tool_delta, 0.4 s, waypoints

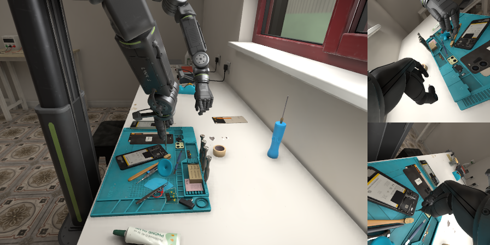R -62 351 593, 12 99 3, -26 0 97, 0, tips 13 31 105, 20 39 104, 6 46 106, -8 35 52, -18 33 47. L 65 335 743, -6 100 0, -19 -1 98, 14, tips 14 -21 91, 14 -59 92, 5 -37 63, -8 -33 55, -18 -33 50. Base. Camera 1180, 1 45 89, 100 -2 0

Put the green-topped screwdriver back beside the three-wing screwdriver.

R500492501490501407500t500505499i500499499m500496498l500500500 L500500500500500500499t500500500i499501500m500500500r500500500l500501500 B500500500
